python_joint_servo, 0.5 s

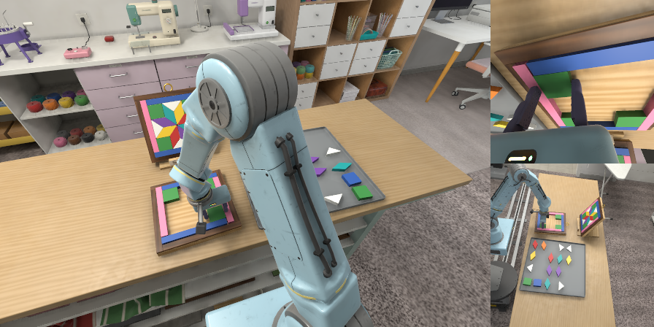R joints -21 28 6 126 -24 34 29, 421 156 904, 0 -9 -100, -5 99 -9, 51. Torso joints 516. Base. Head -17 45. Camera 18 161 1506, 68 -21 -71, -29 -96 0
arm.servo_j([-0.363, 0.486, 0.107, 2.201, -0.426, 0.594, 0.500])
arm.gripper.move(0.051)
torso.move(0.516)
base.move(0.000, 0.000, 0.000)
head.move(-0.297, 0.784)

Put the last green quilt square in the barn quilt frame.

arm.servo_j([-0.357, 0.458, 0.117, 2.195, -0.424, 0.632, 0.479])
arm.gripper.move(0.054)
